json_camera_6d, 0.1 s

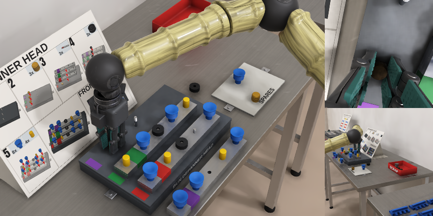R -127 85 1284, 0 71 70, 80 42 -43, 20. Base. Camera 1871, 0 -71 -70
{"arm": {"position": [-0.127, 0.085, 1.284], "rotation": [0.598, -0.564, 0.570, 0.801, 0.419, -0.427], "gripper": 0.020}, "base": [0.000, 0.000, 0.000]}

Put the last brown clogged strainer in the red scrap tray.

{"arm": {"position": [-0.127, 0.073, 1.273], "rotation": [0.598, -0.564, 0.570, 0.802, 0.419, -0.427], "gripper": 0.010}, "base": [0.000, 0.000, 0.000]}
